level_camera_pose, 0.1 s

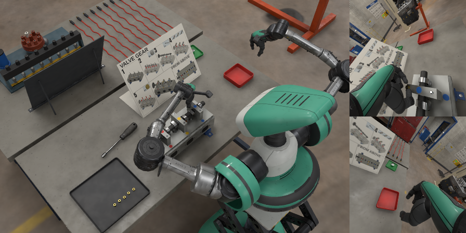R 364 1153 1266, 0 100 0, -43 1 90, 22, tips 15 21 124, 16 72 125, 6 44 74, -10 40 66, -21 39 60. L 46 1249 1032, -1 100 -1, -17 -1 -99, 7, tips 18 -31 107, 18 -63 108, 6 -43 74, -10 -40 66, -22 -39 59. Base. Camera 1404, -1 80 61, 100 2 0
R591788566500600500457501590022t500500500i500500500m500500500r500500500l500500500 L511812508499600499483499401007t500500500i500500500m500500500r500500500l500500500 B500500500

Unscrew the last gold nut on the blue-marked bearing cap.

L511812508500600499446499416007
